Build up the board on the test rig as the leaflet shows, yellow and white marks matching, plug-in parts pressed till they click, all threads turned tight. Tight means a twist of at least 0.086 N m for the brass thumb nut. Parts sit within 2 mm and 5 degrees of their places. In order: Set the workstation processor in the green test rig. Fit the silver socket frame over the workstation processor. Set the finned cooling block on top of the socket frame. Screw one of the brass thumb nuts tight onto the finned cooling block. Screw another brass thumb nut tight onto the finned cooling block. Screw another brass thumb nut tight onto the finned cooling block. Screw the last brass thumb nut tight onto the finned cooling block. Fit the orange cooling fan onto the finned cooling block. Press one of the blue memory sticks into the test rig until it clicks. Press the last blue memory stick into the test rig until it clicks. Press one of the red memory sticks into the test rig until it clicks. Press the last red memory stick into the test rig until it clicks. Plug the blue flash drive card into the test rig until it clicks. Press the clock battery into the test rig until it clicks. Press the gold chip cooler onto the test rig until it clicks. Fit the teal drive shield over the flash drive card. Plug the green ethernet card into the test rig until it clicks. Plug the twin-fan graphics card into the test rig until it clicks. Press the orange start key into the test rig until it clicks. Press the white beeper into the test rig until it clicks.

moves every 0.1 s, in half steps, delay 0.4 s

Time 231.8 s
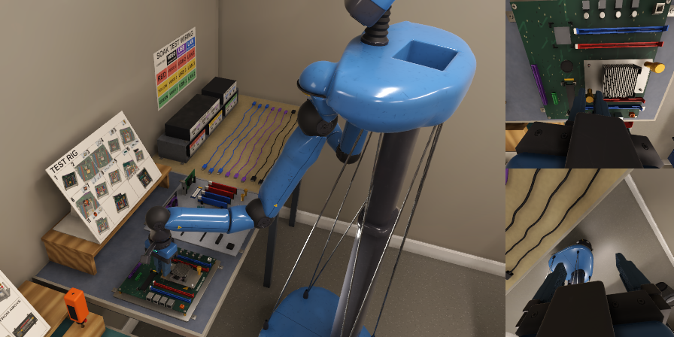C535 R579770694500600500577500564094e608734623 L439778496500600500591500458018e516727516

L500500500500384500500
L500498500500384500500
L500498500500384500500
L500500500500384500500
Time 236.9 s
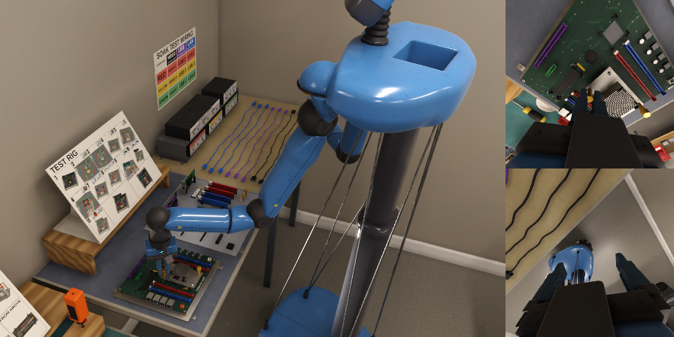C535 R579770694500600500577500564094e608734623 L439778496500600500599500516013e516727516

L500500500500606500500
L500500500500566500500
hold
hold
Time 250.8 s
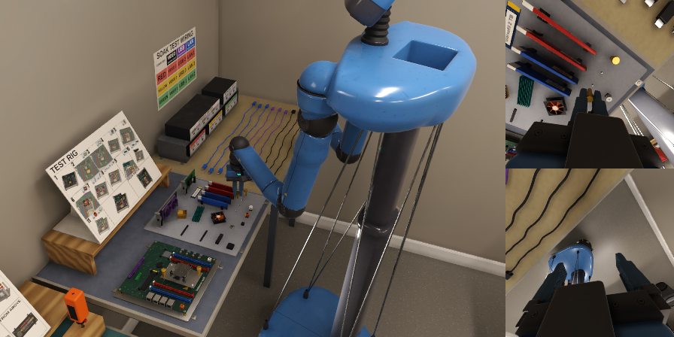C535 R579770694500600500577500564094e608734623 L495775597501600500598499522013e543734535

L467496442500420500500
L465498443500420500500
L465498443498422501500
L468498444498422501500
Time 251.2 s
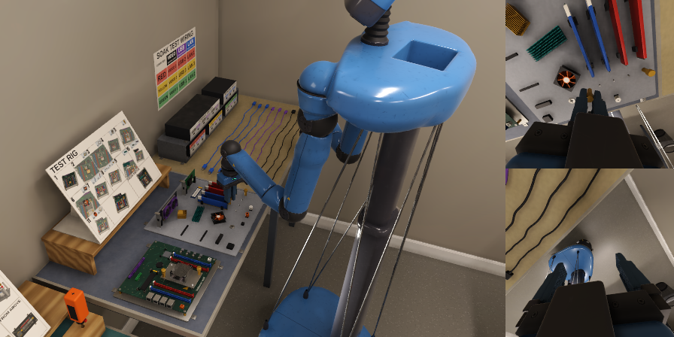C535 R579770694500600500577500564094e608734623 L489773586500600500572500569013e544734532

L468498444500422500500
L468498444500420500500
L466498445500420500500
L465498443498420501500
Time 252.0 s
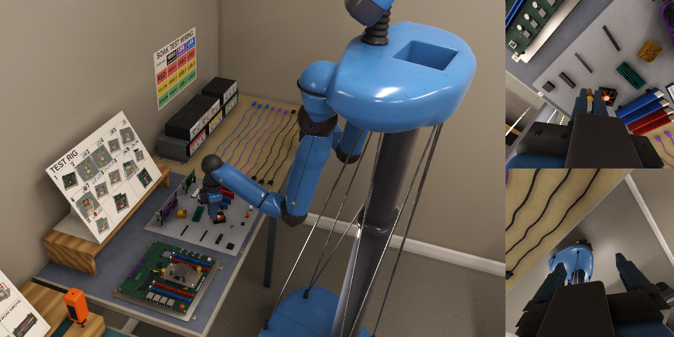C535 R579770694500600500577500564094e608734623 L473772560500600501458499591013e544734529

L465498443498422501500
L465500443500420500500
L468500444500420500500
L467498442498422501500
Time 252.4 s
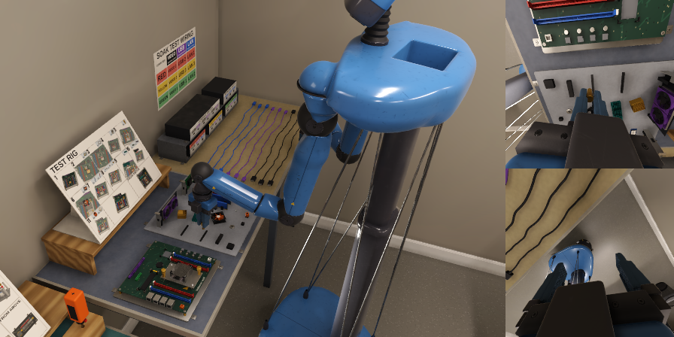C535 R579770694500600500577500564094e608734623 L466772547500600501413500550013e541734528

L467500442498422501500
L466500445500420500500
L468500444500420500500
L467500442498422501500
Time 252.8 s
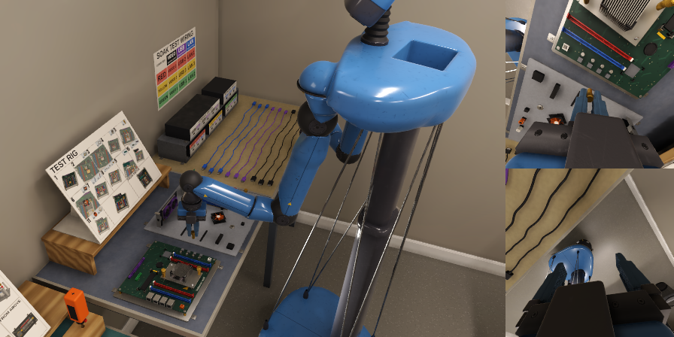C535 R579770694500600500577500564094e608734623 L457772533500600500401500483013e535733526

L467500442498422501500
L468500446500422500500
L471500453500432500500
L477500462500448500500
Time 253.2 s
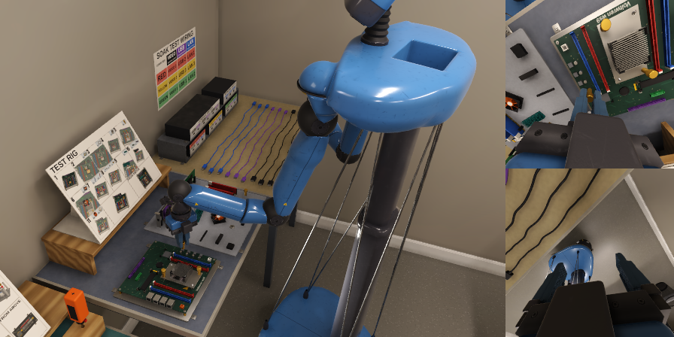C535 R579770694500600500577500564094e608734623 L451772521500600501424501435013e529732525

L488500479498472501500
L498498494498492501500
hold
hold
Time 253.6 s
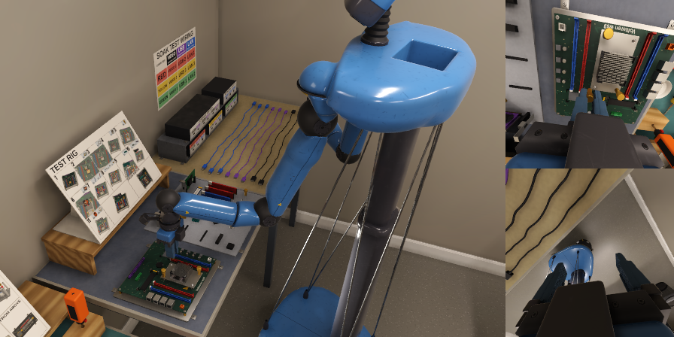C535 R579770694500600500577500564094e608734623 L444773509500600501473501404013e521729520

hold
hold
hold
L500512500
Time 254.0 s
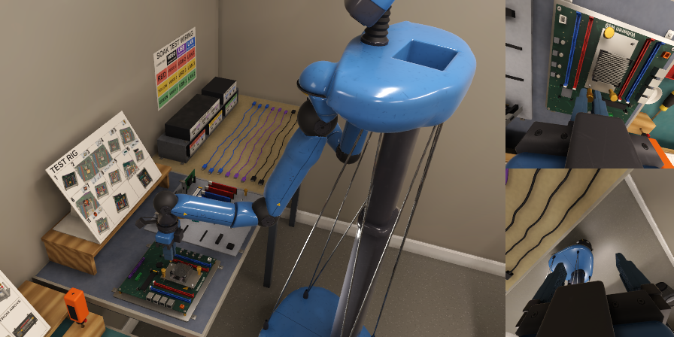C535 R579770694500600500577500564094e608734623 L443772508500600500477500403013e521729520

L502524499
L502524499
L500516500
L500508500
hold
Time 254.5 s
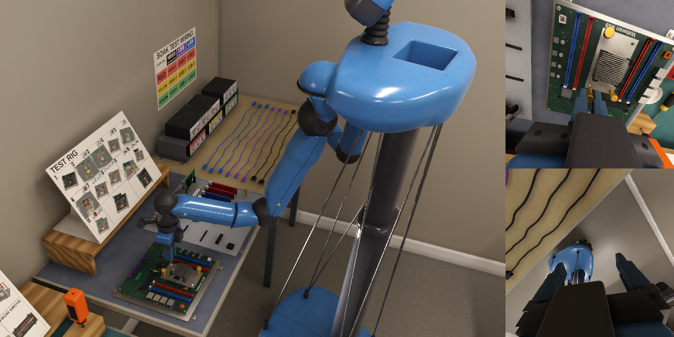C535 R579770694500600500577500564094e608734623 L443774509500600500477500403013e521729520

L500504500
hold
L500504500500508500500
L500502500500548500500
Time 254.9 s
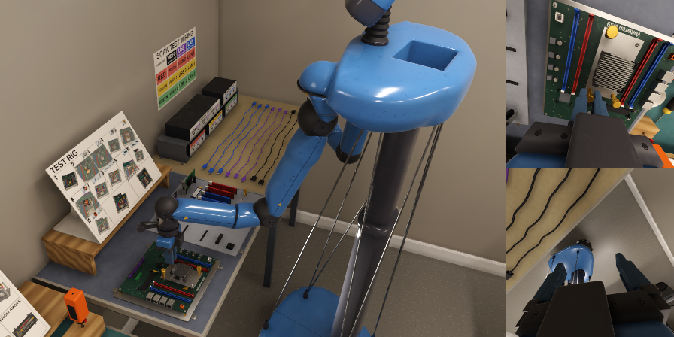C535 R580770694500600500577500564094e608734623 L443777508500600500477500403013e522729520

L500502500500592500500
L500502500500612500500
L500502500500616500500
L500502500500616500500
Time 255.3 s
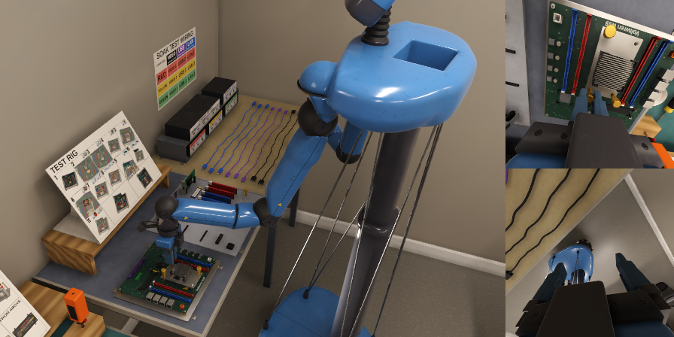C535 R580770694500600500577500564094e608734623 L443777508500600500470500405013e522729520

L500502500500614500500
L500502500500614500500
L500502500500616500500
L499502498500616500500
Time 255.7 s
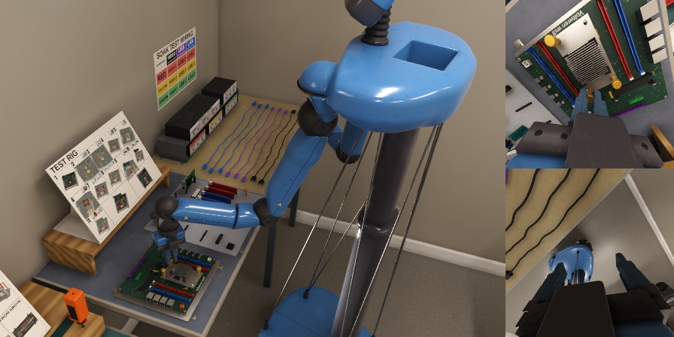C535 R580770694500600500577500564094e608734623 L444777509500600500405500469013e522729521

L497502499500616500500
L497502499500616500500
L498502501500614500500
L498502501500616500500
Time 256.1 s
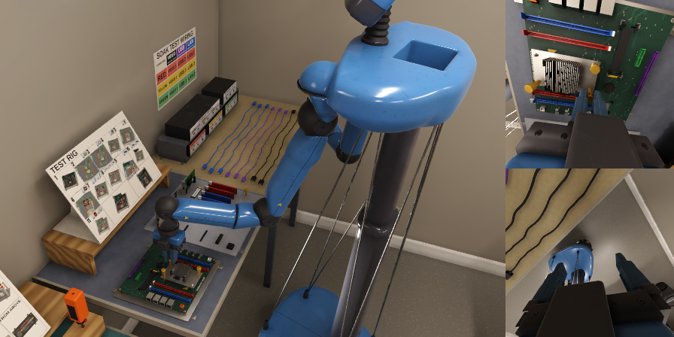C535 R580770694500600500577500564094e608734623 L444777509500600500415500553013e522729520

L498502501500616500500
L498502501500614500500
L498502501500616500500
L498502501500616500500
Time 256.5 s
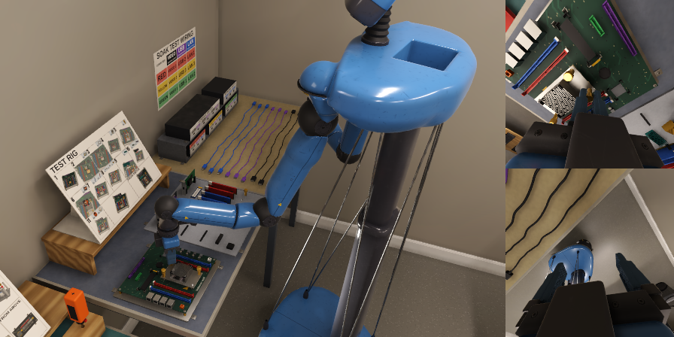C535 R580770694500600500577500564094e608734623 L444777508500600500476500597013e522729520

L498502501500614500500
L498502501500616500500
L498502501500616500500
L498502501500616500500
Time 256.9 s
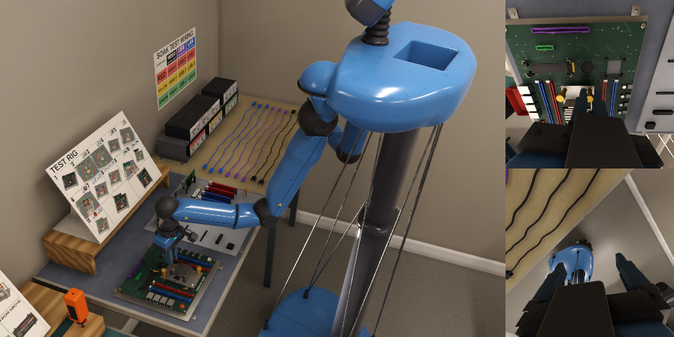C535 R580770694500600500577500564094e608734623 L444777508500600500560500580013e522729520

L498502501500614500500
L498502501500614500500
L498502501500616500500
L498502501500616500500
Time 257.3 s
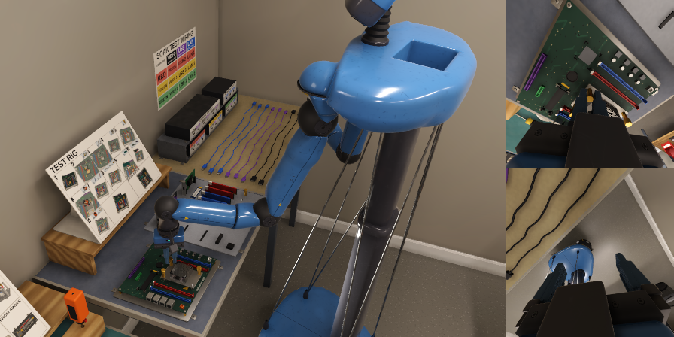C535 R580770694500600500577500564094e608734623 L444777508500600500600500505013e522729520

L500502500500608500500
L500502500500568500500
hold
hold
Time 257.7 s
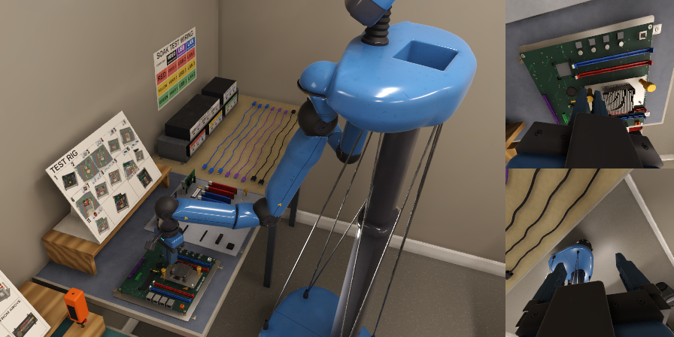C535 R580770694500600500577500564094e608734623 L443777508500600500559500419013e522729520

hold
L500502500500502500510
L500502500500502500505
hold
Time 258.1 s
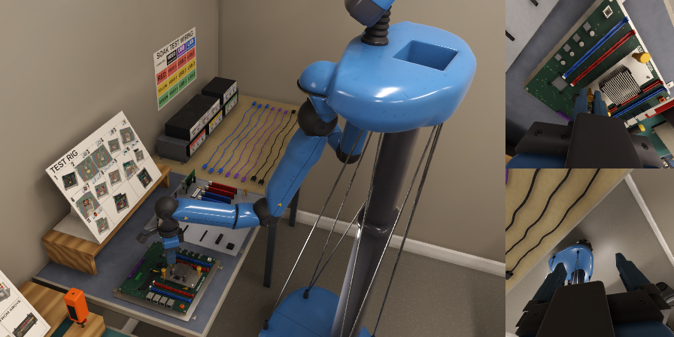C535 R579770694500600500577500564094e608734623 L443777508500600500533500406013e522729520

hold
hold
L500498500
L500498500500472500500
L500498500500426500500
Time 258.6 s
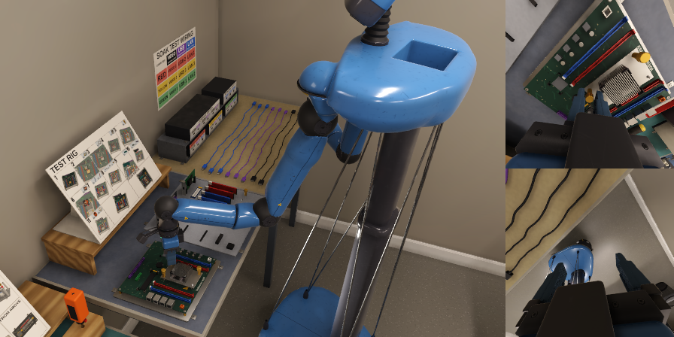C535 R579770694500600500577500564094e608734623 L444778508500600500532500405018e522729520

L500498500500396500500
L500498500500386500500
L500500500500384500500
L500500500500384500500
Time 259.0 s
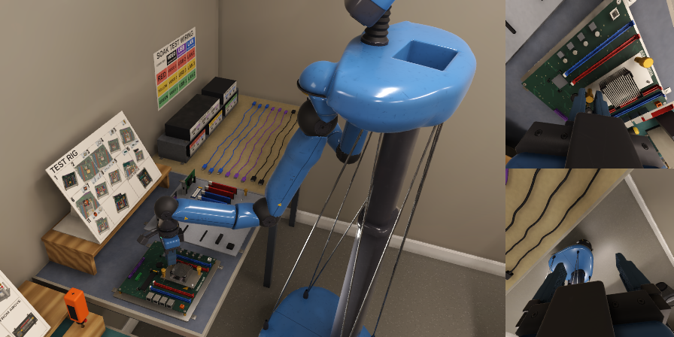C535 R579770694500600500577500564094e608734623 L443778508500600500548500412018e522729520

L500500500500386500500
L502500499500386500500
L502500499500384500500
L500498500500384500500
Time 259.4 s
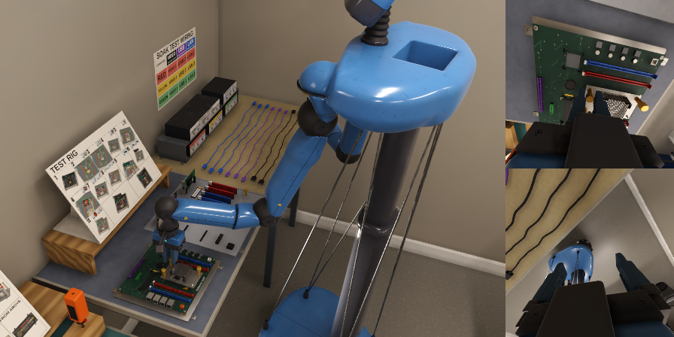C535 R579770694500600500577500564094e608734623 L443777508500600500600500492018e522729520

L500498500502384499500
L500500500502384499500
L500500500499386498500
L500500500499386498500
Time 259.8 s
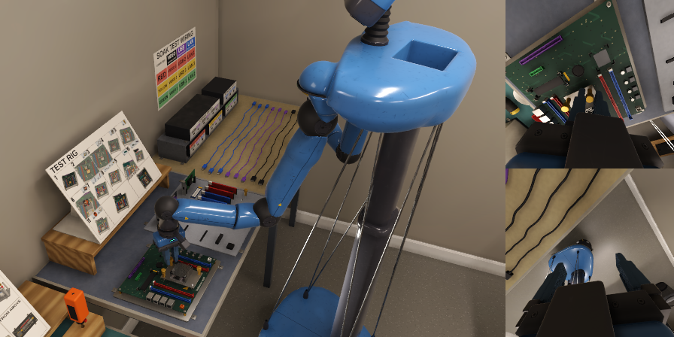C535 R579770694500600500577500564094e608734623 L444777508500600500577500564018e522729520

L500500500500384500500
L500500500500384500500
L500498500500384500500
L500498500500384500500
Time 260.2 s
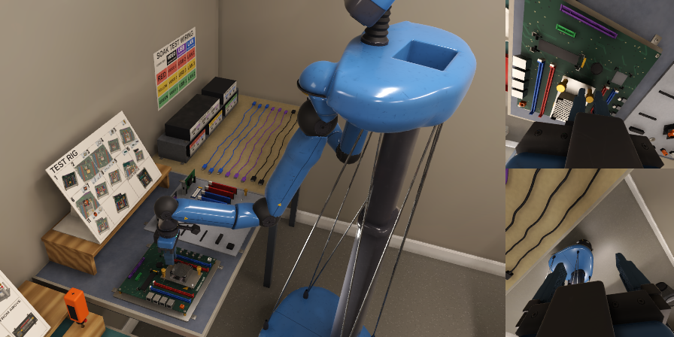C535 R579770694500600500577500564094e608734623 L443777508501600500488500599018e521729520

L500500500500384500500
L500500500500386500500
L500500500500386500500
L502500499500384500500
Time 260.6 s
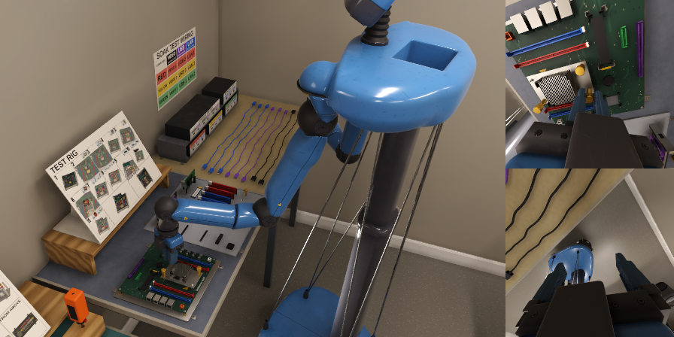C535 R579770694500600500577500564094e608734623 L443777508500600500415500553018e521729520

L502500499500384500500
L500498500500384500500
L500498500500412500500
L500500500500458500500
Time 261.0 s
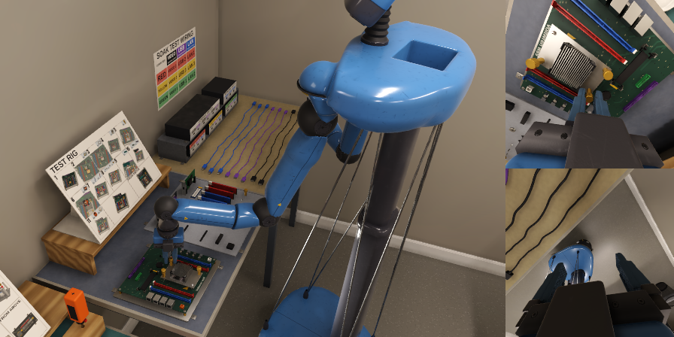C535 R579770694500600500577500564094e608734623 L443777508500600500402500479018e522729520

hold
hold
hold
L500498500500500500482
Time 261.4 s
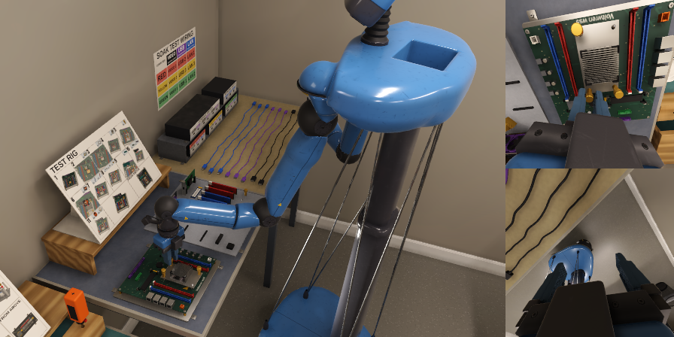C535 R579770694500600500577500564094e608734623 L444777508500600500441500419018e522729520

hold
hold
L500500500
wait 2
L500500500500528500500
L500500500500574500500
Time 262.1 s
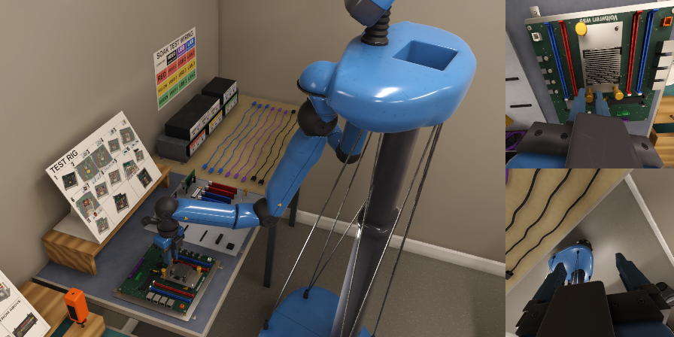C535 R579770694500600500577500564094e608734623 L444777508500600500443500418017e522729520

L500500500500604500500
L500500500500614500500
L500500500500616500500
L500502500500616500500
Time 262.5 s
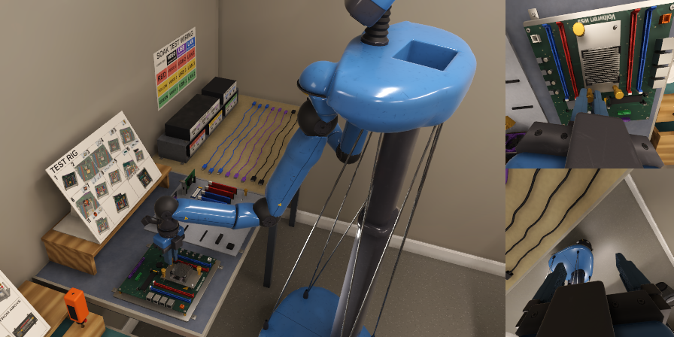C535 R579770694500600500577500564094e608734623 L444777508500600500430500429013e522729520

L500502500500616500500
L500502500500614500500
L500502500501614502500
L500502500501616502500
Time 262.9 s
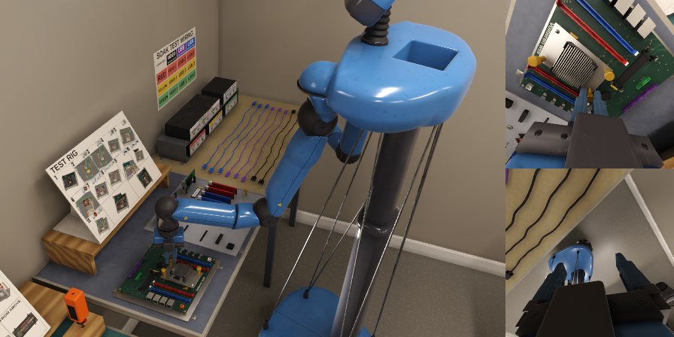C535 R579770694500600500577500564094e608734623 L444777508500600500400500497013e522729520

L500502500500616500500
L500502500500616500500
L500502500500616500500
L500502500500616500500
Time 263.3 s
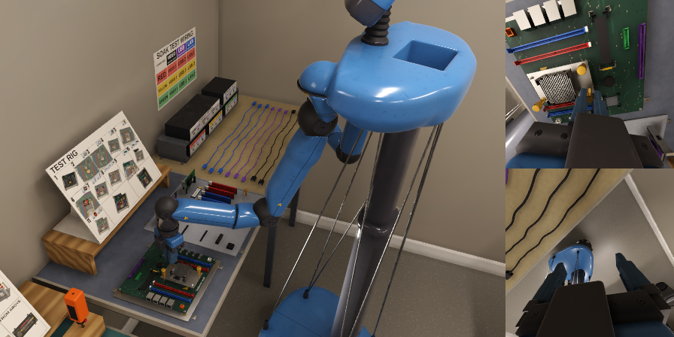C535 R579770694500600500577500564094e608734623 L444777508500600500443500582013e522729520

L500502500500614500500
L500502500500614500500
L500502500500616500500
L500500500500616500500
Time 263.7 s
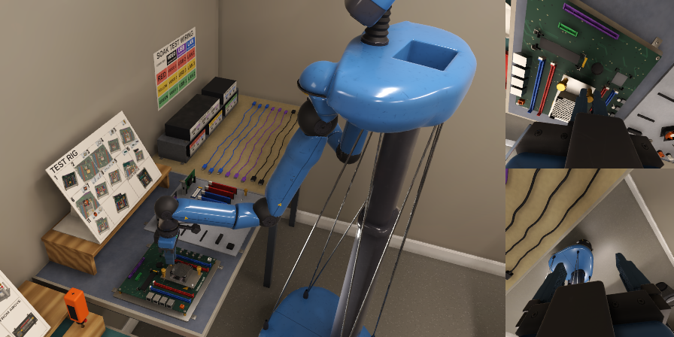C535 R579770694500600500577500564094e608734623 L444777508500600500518500598013e522729520

L500500500500616500500
L500500500500616500500
L500500500500614500500
L500500500500614500500
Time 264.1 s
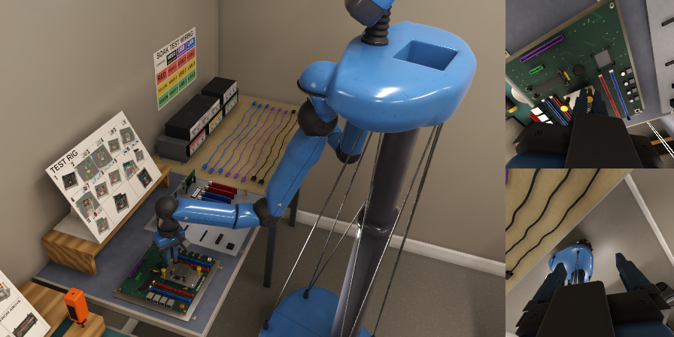C535 R579770694500600500577500564094e608734623 L444777508500600500593500538013e522729520

L500500500502616499500
L500500500502616499500
L500500500500588500500
L500500500500542500500
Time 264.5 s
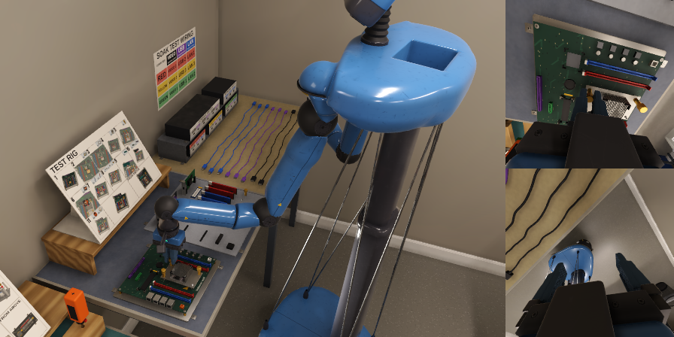C535 R579770694500600500577500564094e608734623 L444777508500600500588500453013e522729521

hold
hold
L500500500500500500510
L500500500500500500505
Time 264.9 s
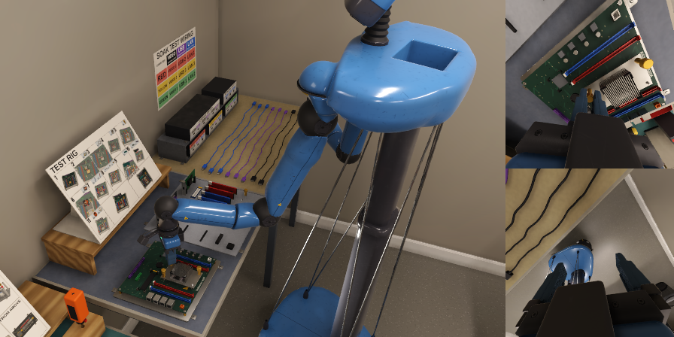C535 R579770694500600500577500564094e608734623 L444777508500600500537500407013e522729520

hold
hold
hold
hold
L500500500500492500500
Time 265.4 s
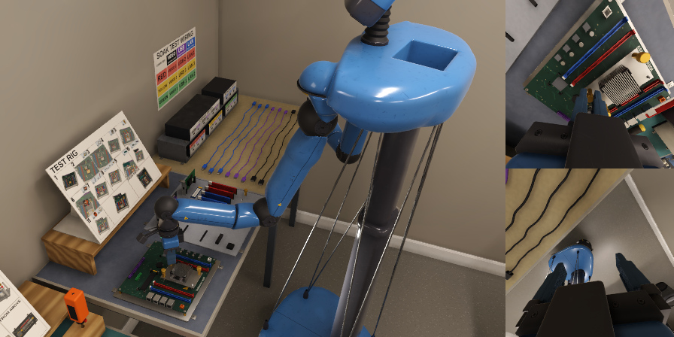C535 R579770694500600500577500564094e608734623 L444777508500600500533500405023e522729520

L500500500500450500500
L500500500500408500500
L500498500500388500500
L500498500500384500500
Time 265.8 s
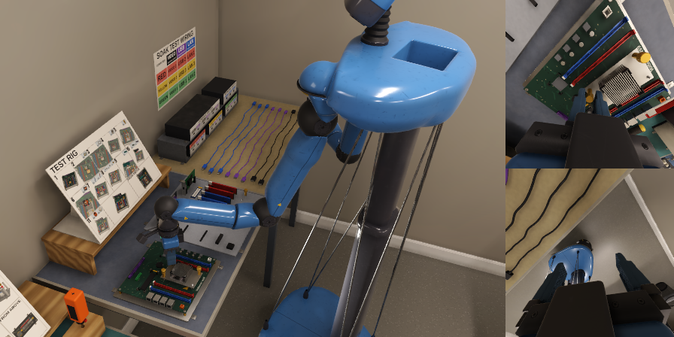C535 R579770694500600500577500564094e608734623 L444778508500600500533500405018e522729520

L500500500500386500500
L500500500500386500500
L502500499500384500500
L502498499500384500500
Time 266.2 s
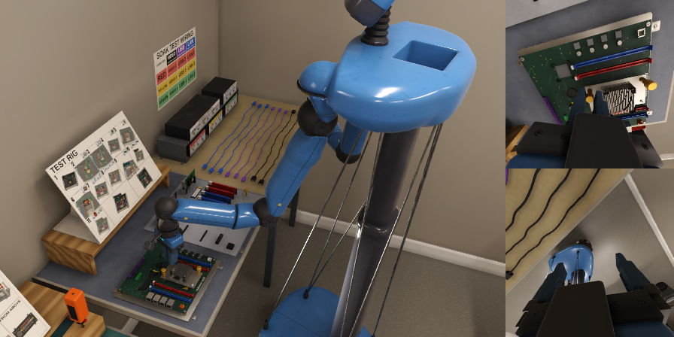C535 R579770694500600500577500564094e608734623 L443778508500600500580500440018e522729520

L500498500500384500500
L500500500499384498500
L500500500499386498500
L500500500500386500500
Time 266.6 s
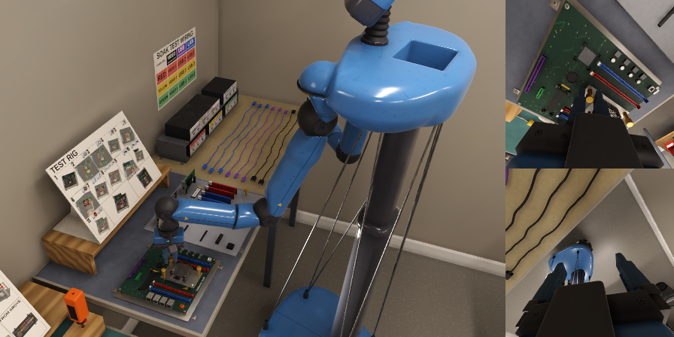C535 R579770694500600500577500564094e608734623 L444778508500600500597500524018e522729520

L500500500500384500500
L500500500500384500500
L500498500500384500500
L500498500500384500500
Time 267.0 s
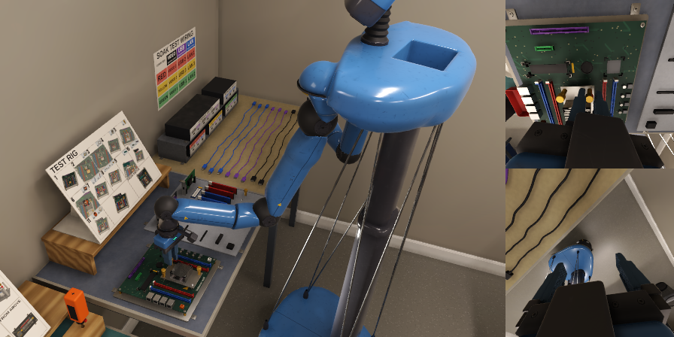C535 R579770694500600500577500564094e608734623 L444777508501600500542500591018e522729520

L500500500500384500500
L500500500500386500500
L500500500500384500500
L500500500500384500500
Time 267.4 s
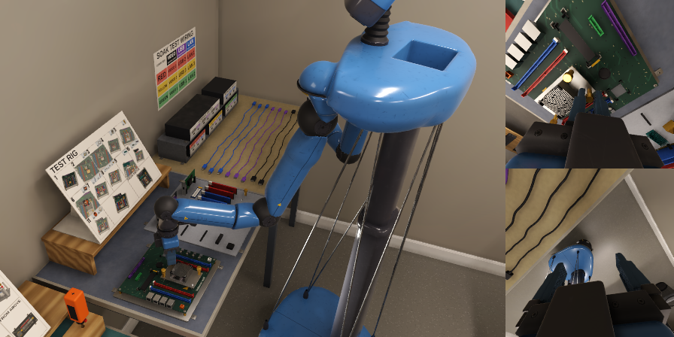C535 R579770694500600500577500564094e608734623 L444777508501600500446500584018e522729520

L500500500500384500500
L500498500500386500500
L502498499500386500500
L502500499500392500500
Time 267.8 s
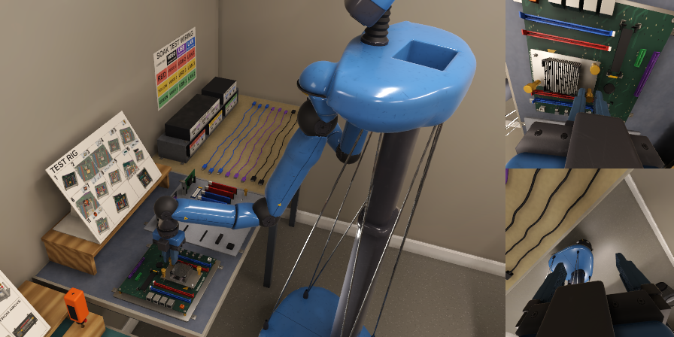C535 R579770694500600500577500564094e608734623 L443778508500600500403500523018e522729520

L500500500500434500500
L500500500500478500500
hold
hold
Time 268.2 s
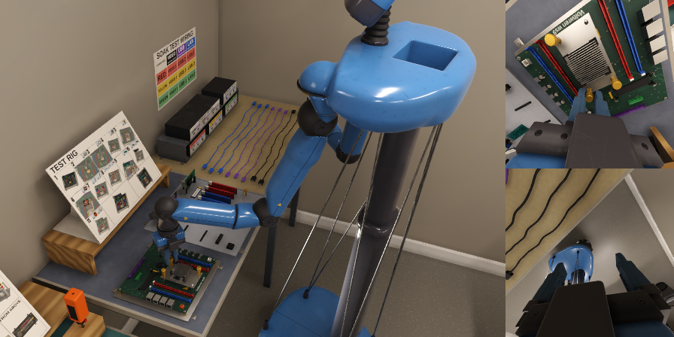C535 R579770694500600500577500564094e608734623 L444777508500600500428500431018e522729520

L500498500500500500482
hold
hold
L500500500
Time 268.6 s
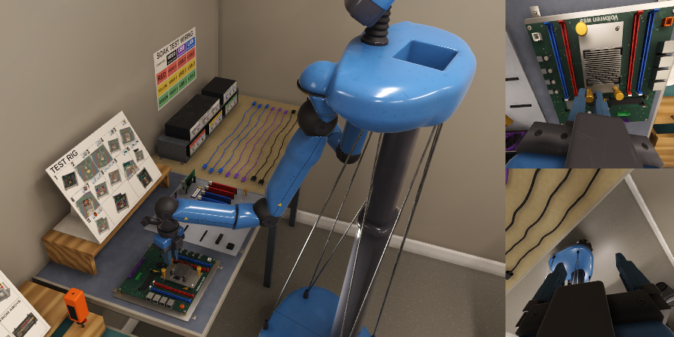C535 R579770694500600500577500564094e608734623 L444778508500600500443500418018e522729520

L500500500500510500500
L500500500500550500500
L500500500500592500500
L500500500500612500500
L500500500500616500500
